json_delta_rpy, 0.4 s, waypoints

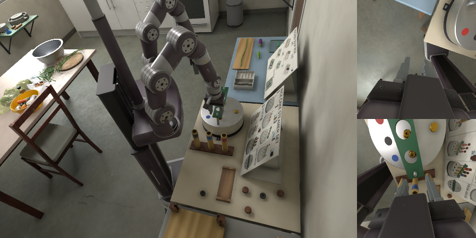R 317 -73 221, 0 0 -100, 87 -49 0, 46. L 291 305 228, 0 -1 -100, -31 -95 1, 36. Base. Camera 181 -862 1116, -6 67 -74, 97 -15 -21

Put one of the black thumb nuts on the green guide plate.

{"right": {"position": {"x": -54.9, "y": -135.1, "z": -36.4}, "rotation": {"roll": -0.1, "pitch": 0.4, "yaw": -8.0}}, "left": {"rotation": {"roll": 0.1, "pitch": 0.0, "yaw": 0.0}}}
